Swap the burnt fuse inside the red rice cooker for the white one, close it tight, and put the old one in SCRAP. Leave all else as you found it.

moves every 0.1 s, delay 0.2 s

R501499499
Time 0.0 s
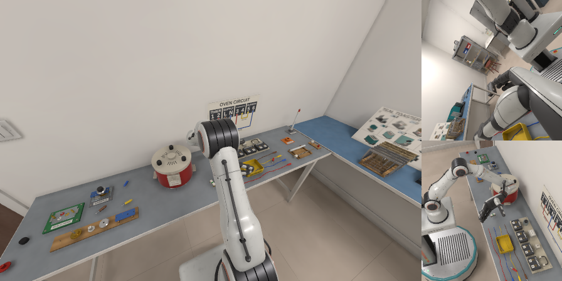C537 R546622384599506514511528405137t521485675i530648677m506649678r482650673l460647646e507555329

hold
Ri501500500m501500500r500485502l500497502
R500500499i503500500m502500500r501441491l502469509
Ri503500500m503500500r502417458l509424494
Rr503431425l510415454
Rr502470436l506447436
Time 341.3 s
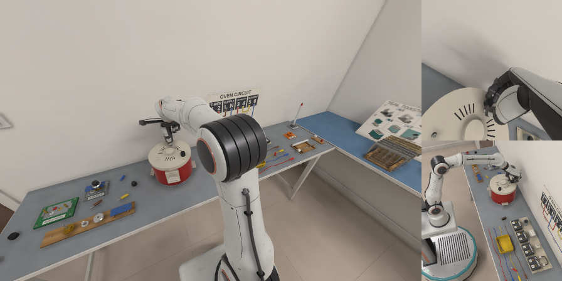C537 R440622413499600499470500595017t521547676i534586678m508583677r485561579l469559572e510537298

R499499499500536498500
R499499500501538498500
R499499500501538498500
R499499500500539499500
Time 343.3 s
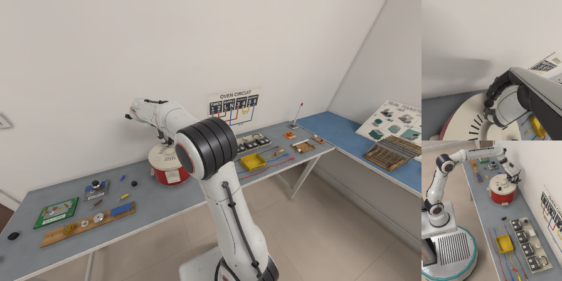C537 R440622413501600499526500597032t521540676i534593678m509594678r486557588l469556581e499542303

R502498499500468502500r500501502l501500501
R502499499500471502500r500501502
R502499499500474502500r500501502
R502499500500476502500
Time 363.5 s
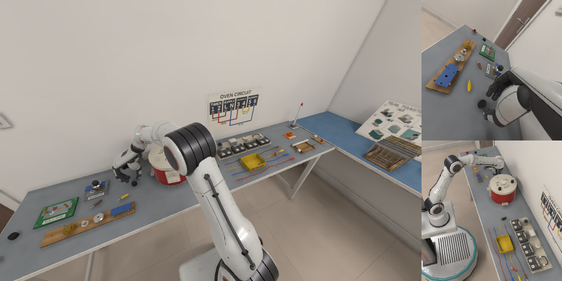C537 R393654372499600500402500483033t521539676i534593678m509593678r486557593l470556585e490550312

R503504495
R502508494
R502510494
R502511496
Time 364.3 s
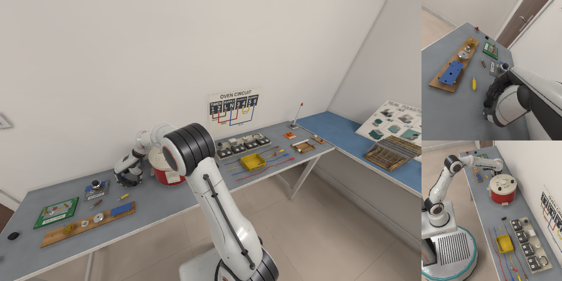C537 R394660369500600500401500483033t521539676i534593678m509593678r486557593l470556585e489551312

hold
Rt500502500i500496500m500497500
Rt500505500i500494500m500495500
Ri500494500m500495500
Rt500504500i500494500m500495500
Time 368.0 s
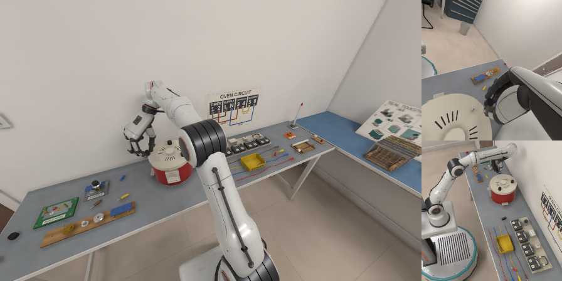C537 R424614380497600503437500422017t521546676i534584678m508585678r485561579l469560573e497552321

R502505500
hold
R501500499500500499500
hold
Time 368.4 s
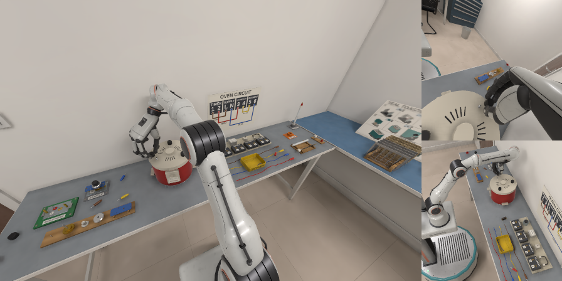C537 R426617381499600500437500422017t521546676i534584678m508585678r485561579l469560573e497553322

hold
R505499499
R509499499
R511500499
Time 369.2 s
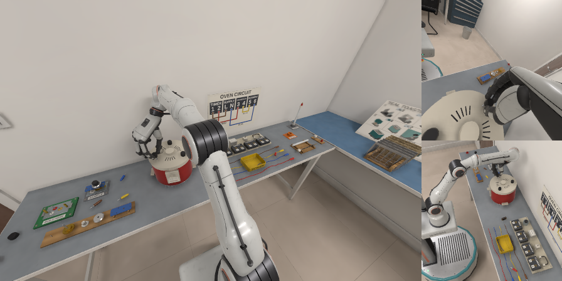C537 R430618381500600500437500422017t521546676i534584678m508585678r485561579l469560573e499551321

hold
hold
R501500499
R501502499
R501503499
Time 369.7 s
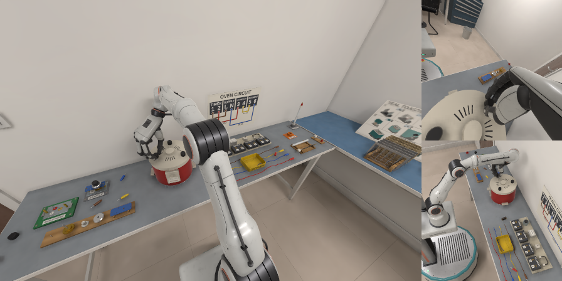C537 R431618381500600500437500422017t521546676i534584678m508585678r485561579l469560573e499551321

R501504500
R501504500
R502503499
R502503499
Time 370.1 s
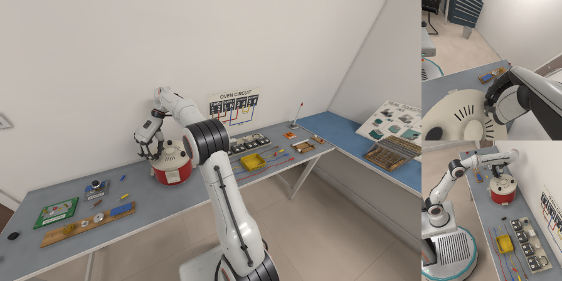C537 R431620381500600500437500422017t521546676i534584678m508585678r485561579l469560573e499552321

R501503499
R501504500
R501503500
R501499499
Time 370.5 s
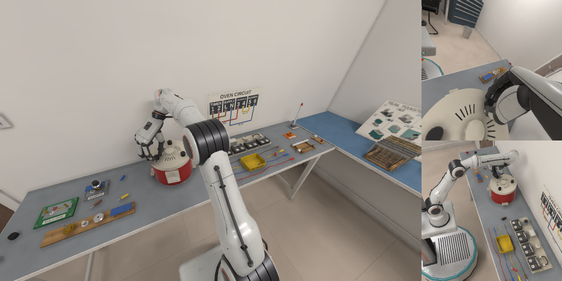C537 R431622381500600500437500422017t521546676i534584678m508585677r485561579l469560573e499552321

R501499500
hold
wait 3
R501499500500501500500
R502499500500508500500
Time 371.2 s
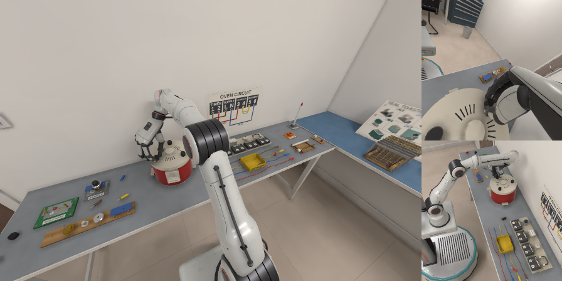C537 R431622381500600500437500422017t521546676i534584678m508584677r485561579l469560573e499552321

R502499500500516500500t502516495m500493497
R502499499501526500500
R502499499501535501500
R502499499501539501500i498490497m500494498
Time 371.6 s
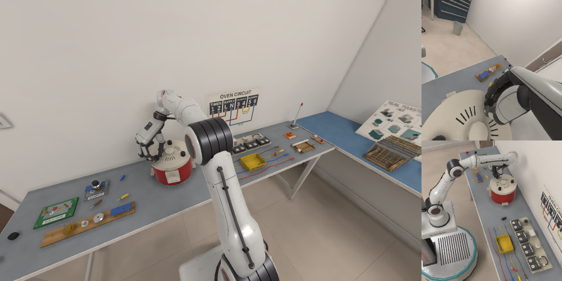C537 R431622381501600499421500438017t521546676i534584678m508585677r485561579l469560573e502547316

R502499499501539501500
R502499499502538500500t502515496
R502499498502538500500
R502499498502537500500
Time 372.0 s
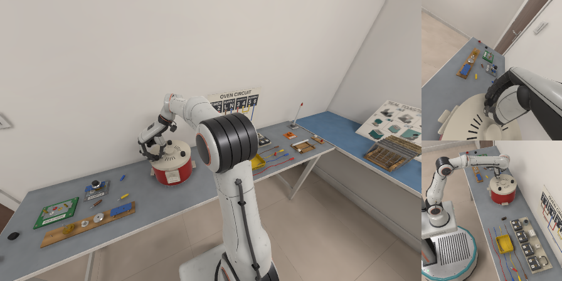C537 R431622381501600499400500491017t521546676i534584678m509585678r485561579l469560573e511538301

R502500498502534500500
R502500498502531500500
R502500498501529500500
R502500498501526499500
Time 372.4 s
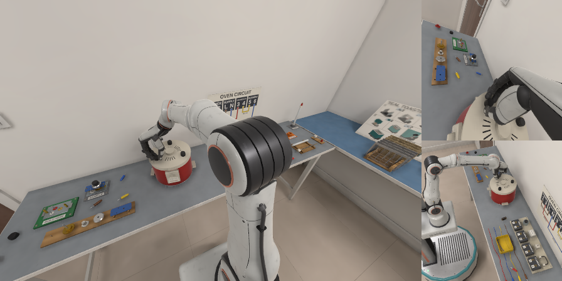C537 R431622381500600499409500541017t520546676i534584678m509585678r485561579l469560573e516533288

R502500498501524499500
R502500499501523499500
R502500498501522499500
R502500498501522499500
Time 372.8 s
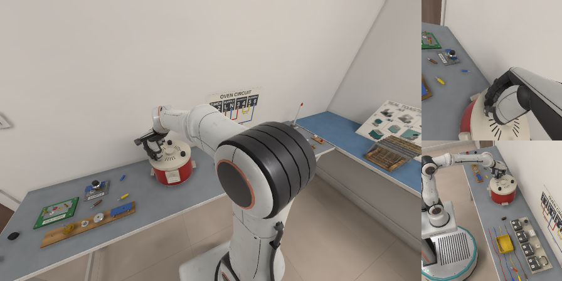C537 R431622381499600499428500569017t520546676i534584678m509585678r485561579l469560573e518532283

R502500499501523499500
R502500499500524499500
R502500499500526499500
R502500499501530498500
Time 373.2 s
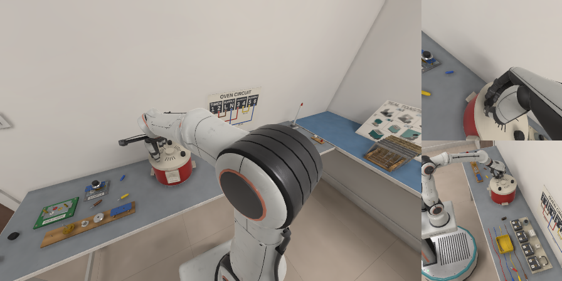C537 R431622381499600500455500589017t521547676i534584678m509585678r485561579l469560573e519532280

R501499499501535498500
R501499499500538498500
R501499499500538499500t503515496m500493497
R501499499500538499500
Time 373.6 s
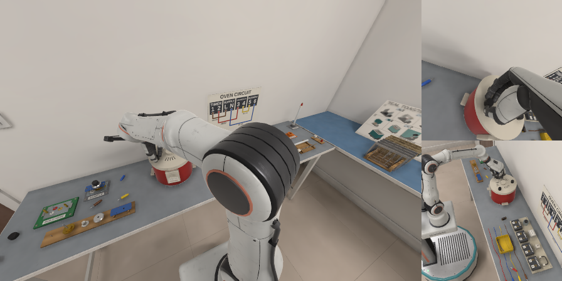C537 R431622380499600500500500600017t521546676i534584679m509585678r485561579l469560573e514533282

R501499500500538499500
R501499500499538498500
R501499500499537499500
R500499499499531499500
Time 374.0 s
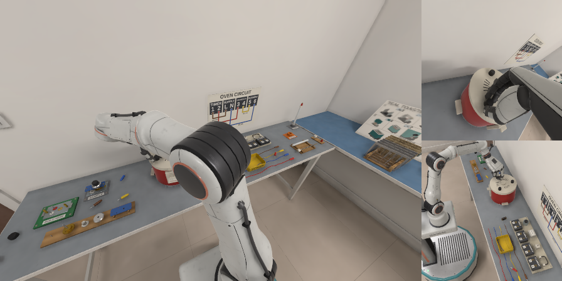C537 R431622380499600501555500583017t522546676i534584678m509585678r485561579l469560573e502536289

R501499499499523499500t502513496i498492497m500495498
R501499500499513499500t501505499i499496499m500498499
Rt500499500i500501500m500501500
R501499499499499500500t500499500m500501500
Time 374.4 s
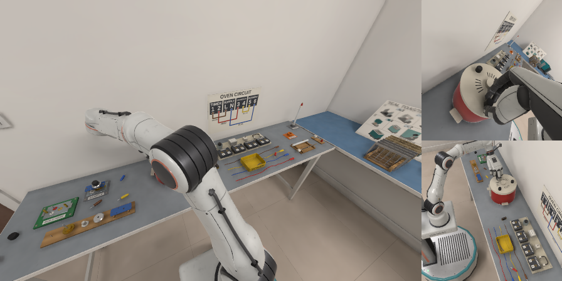C537 R431622380500600501585500553018t522546676i534584678m509585678r485561579l469560572e490544298

R501499499499497500500t500498500i500502500m500501500
R501499499500492500500t500498500i500502500m500502500
R501499499500485500500t500496500i500504500m500505500r500500501l500500501
R502498499500475501500t500496500i499508500m500507500r500500504l500500504
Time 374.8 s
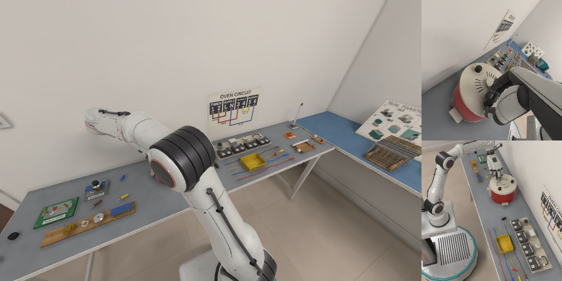C537 R431622380500600500582500557023t521543677i534587679m509587678r485561579l469560573e489544298

R502499500500466501500i499506500m500505500r500497508l501497507
R502498499500462501500t500499500i500503499r500498505l502495506
R502498499500462501500r500497507l501498506
R502498499500462501500r500498506l501499504
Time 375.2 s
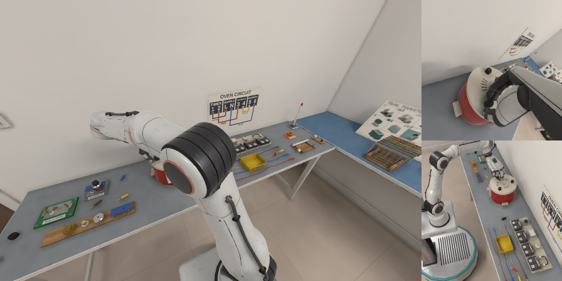C537 R431622380501600499555500584033t521539677i533594679m509593678r485559586l469557578e497539293

R503499499500462501500
R503499499501462502500r500500503l501500502
R502499499500462502500
R502498499500466502500
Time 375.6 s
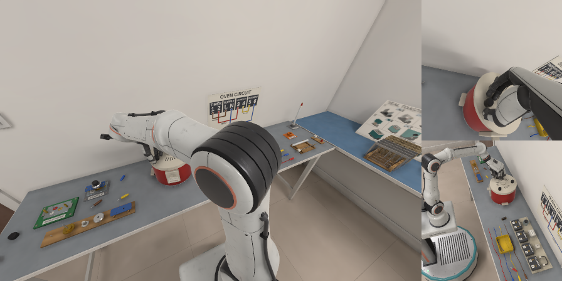C537 R431622380501600499494501600033t521539677i534593678m509594678r486557592l470555583e513533283

R502498500500471502500
R502498501500475502500
R502499501500476502500
R502499501500478502500
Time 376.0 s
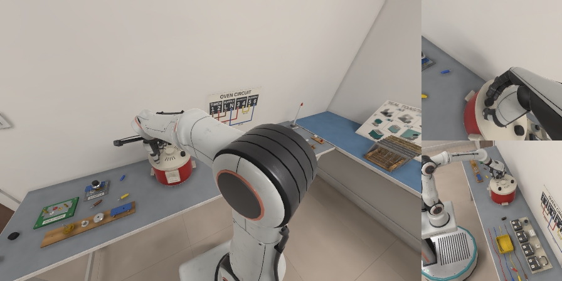C537 R431622380501600499455501589033t521539677i534593678m509594678r486557593l470556584e518532280

R501499501500479501500
R501499500500478501500
R501499500499477501500
R501498500499476502500
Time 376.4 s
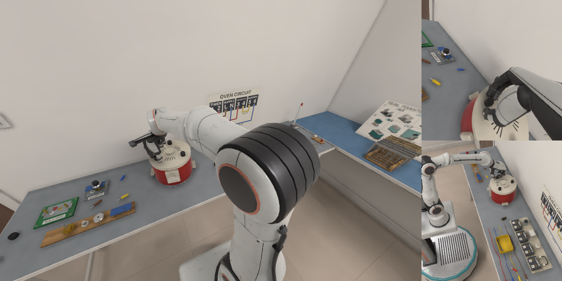C537 R431622380501600500428501569033t521539677i534593678m509594678r486557593l470556584e519532281

R501499501499474502500
R501499501499472501500
R501499501499470501500
R501499500499467501500
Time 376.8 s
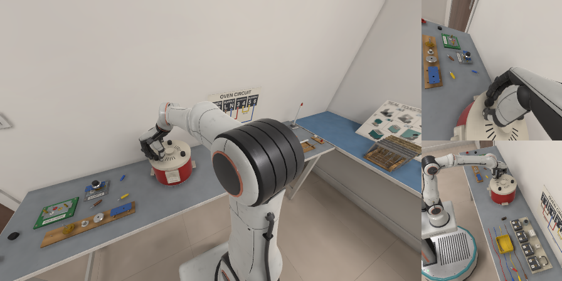C537 R431622381501600501407500538033t521539677i534593678m509594678r486557593l470556584e517533286

R501499500498464501500
R501499501498462501500
R501500501498461500500
R501500500499461500500
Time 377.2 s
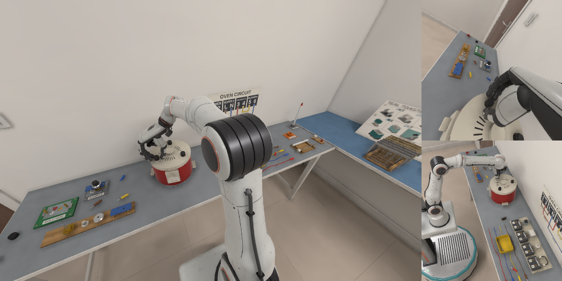C537 R431622381500600501402500481033t521539677i534593678m509594678r486557593l470556584e510538302

R500500500498462500500t500501500m500499500
R500499500498468499500t500505500i500496500m500495500
R500500500498476499500t500505500
R501499500499484499500t500505500i500496500m500495500
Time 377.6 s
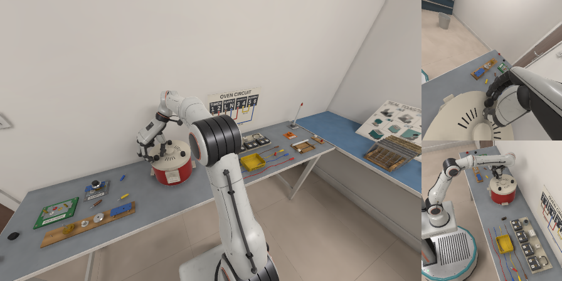C537 R431622381499600501426500432030t521541677i534593678m509592678r486557593l470556584e502548317

R501500500499493499500t500505500i500496500m500495500
R501499499499498499500t500504500i500496500m500498500
Rt500499500i499496501m500500499
Rt500502499i499500500m500498499
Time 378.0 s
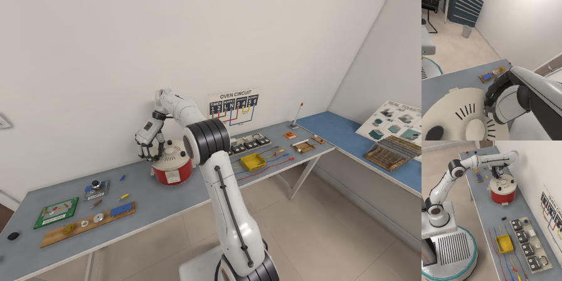C537 R431622381500600500437500422021t521546677i534587678m509587679r486557593l470556584e499551320

Rt501509498i499498499m500494498r500500498l500500499
Rt501514497i499496498m500492498r500500496l501500496
Rr500500496l501501496
Rr500500496l501501496
R501499499500505500500i499495498r500501496l501501496
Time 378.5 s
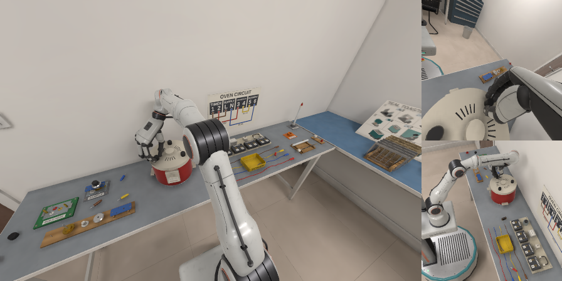C537 R431622381500600500437500422019t521547677i533587678m509587678r486557590l470556581e499552321

R501500499500512500500m499493497r500501496
R501500499500522500500r500501496l500501497
R501499499501532500500t501513496r500501496l500501497
R502499498501537501500t502514496i499495499m500493498r500501496l500501497
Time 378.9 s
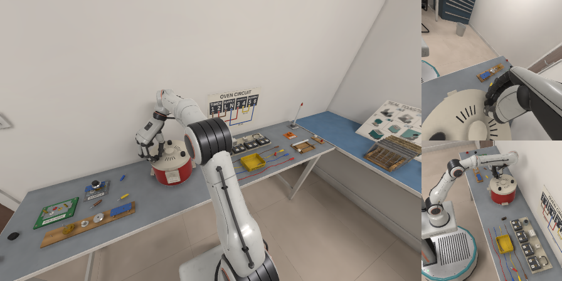C537 R431622381501600499424500435018t521547677i533586677m509586678r486558585l470557577e502548317

R502499498501539501500t502516495i499494498m500492497r500501497l500501497
R501499498501539501500t502516495i499493498r499501497l500501498
R501500498502538501500r499502498
R501500498502537500500
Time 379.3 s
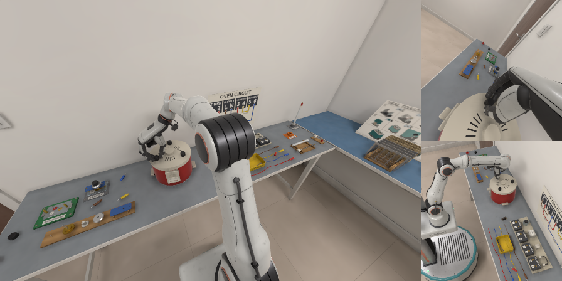C537 R431622381501600498401500486018t521547677i534586677m509586678r486559581l469559573e510538302

R501499498502535500500
R501500499502532500500
R501500498502529500500
R501500499501527499500
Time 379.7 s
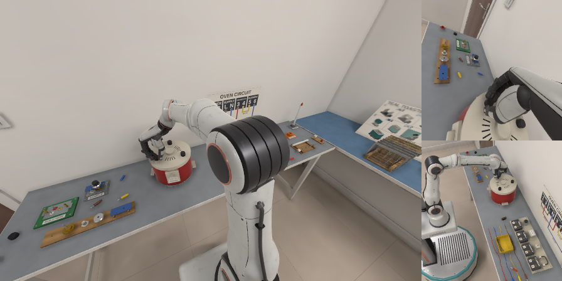C537 R431622381500600499407500537018t521548676i534586677m509586678r485560580l469559573e516533289

R501500499501525499500
R501500499501523499500
R501500499501522499500
R501500499501522499500
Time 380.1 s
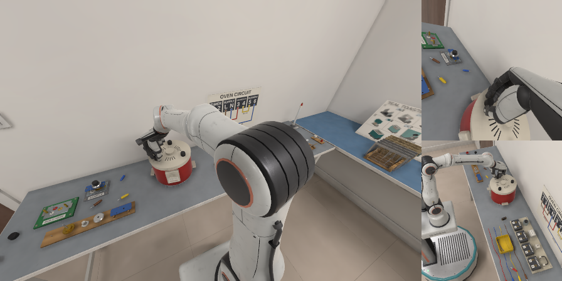C537 R431622380500600499428500569018t521548676i534586678m509586678r485560580l469559573e519532282

R501500499501522499500
R501500499501523499500
R501500500501525499500
R501500500501529499500
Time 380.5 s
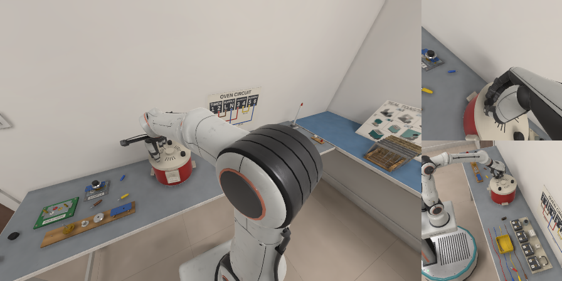C537 R431622380499600499451500587018t521548676i534586678m509586678r485560580l469559573e519532280

R501499500500534499500
R501499500500537499500
R501499500500537499500
R501499500500538499500
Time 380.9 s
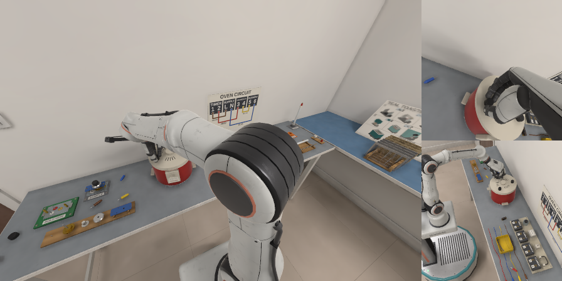C537 R431622380499600500501500600018t522548676i534587678m509586678r485560580l469559573e513533283

R501499501500538499500
R501499501500539498500
R501499501499539498500
R501499500499534499500
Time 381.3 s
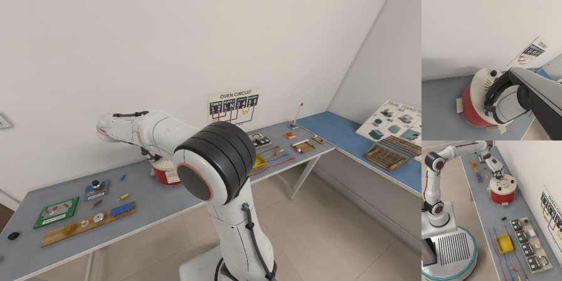C537 R431622380499600501556500583018t522547677i534586678m509586678r485560580l469559573e499538291

R501499500499527500500
R501499500499517500500t500509497i499497499m500496498
Rt500501500i500499500m500499500
Rt501499500i500501500m500501500
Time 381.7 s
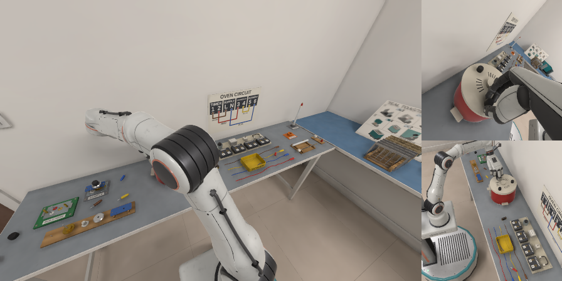C537 R430622380499600501584500555018t521547677i534586678m509586678r485560580l469559572e490543297

R502499499499498500500t501499500i500502500m500501500
R501499499500494500500t501498500i500503500m500502500
R501499500500488500500t500498500i500503500m500503500
R502499499500479500500t500494500i500505500m500506500r500498503l500499502
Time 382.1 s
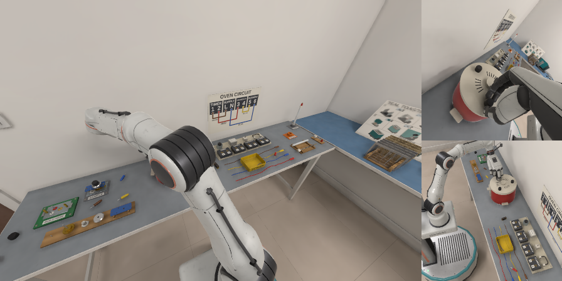C537 R430622380500600500584500554022t522545677i534588678m509587678r485560580l469559572e489544299

R502499499500470500500t500496500i500503500r500497509l500499505
R502498499500464501500i500502500r500500507l500498504
R502498499500462501500r500499504l501498507
R502498499500461501500r500500503
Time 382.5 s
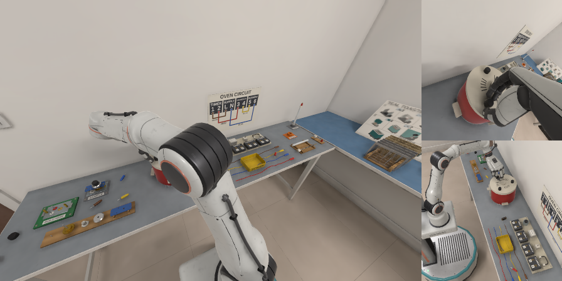C537 R431622381501600500560500580032t521540677i534592678m509593678r486557586l468558576e496540293

R502499499500462501500l501501504
R502499499500463502500r500500503l501500502
R502499499500463502500r500500503l501500502
R503498499500465502500r500500503
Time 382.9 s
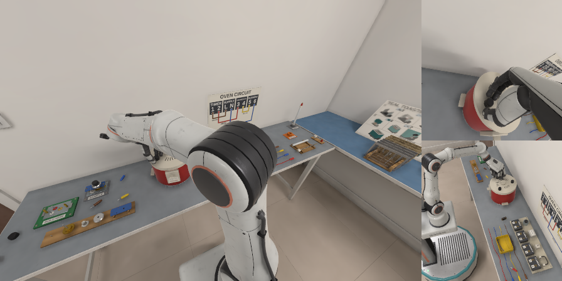C537 R431622380501600499499501600033t521540677i534593678m509594678r486558590l469557582e512533284

R502498500500469502500l500499501
R502498500501473502500r500499502l500499501
R502499500500476502500
R502498500500477502500
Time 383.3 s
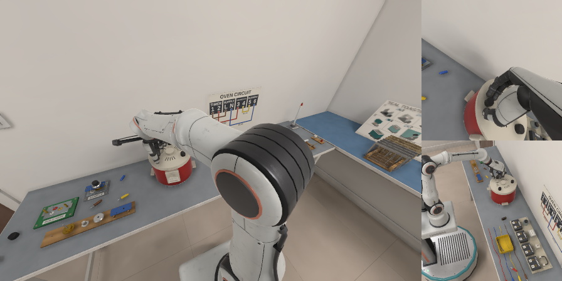C537 R431622380501600499458501591033t521540677i534593678m509594678r486558593l469556584e517532281

R501498501500479502500
R501499501500479501500
R501499501499478501500
R501499500499477501500
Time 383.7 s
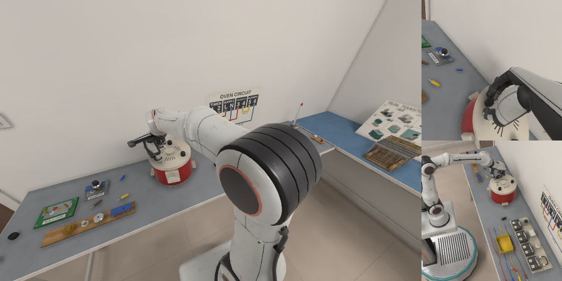C537 R431622380501600501427500569033t521540677i534593678m509594678r486557594l469555585e519532282

R501499500499474501500
R501499500499472502500
R500498501499470502500
R500498501499468501500
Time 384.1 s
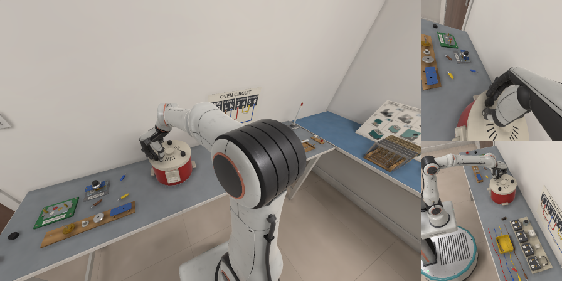C537 R431622380501600501407501537033t521540677i534593678m509594678r486557594l469555585e516533288

R501499501499465501500
R501499501498463501500
R501499501498462500500
R500500500498462500500
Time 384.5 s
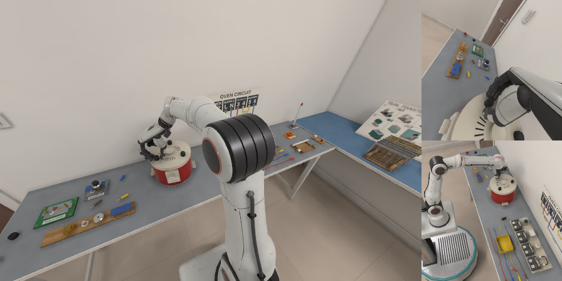C537 R431622381500600501401500486033t521539677i534593678m509594678r486557594l469555585e511538301

R500500500498462500500
R500499500498464500500t500505500i500497501m500495500
R500499500498472500500t500506500i500496501m500494500
R500500500499481499500i500495500m500494500
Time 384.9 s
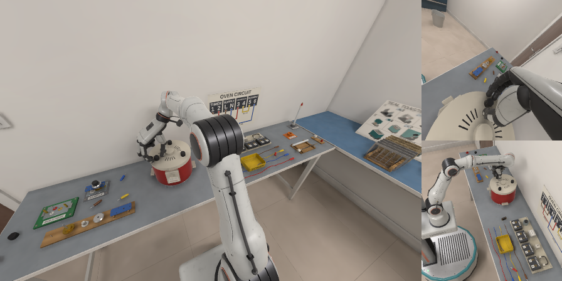C537 R431622381499600501420500440032t521540677i534593678m509593678r486557594l469555585e505544313

R501500500499490499500t500505500i500493500m500494500
R501499499t500505500i500493500m500494500
Rt500501499i500498499m500498499
Rt500507498i499497498m500496498r500501498l501500499
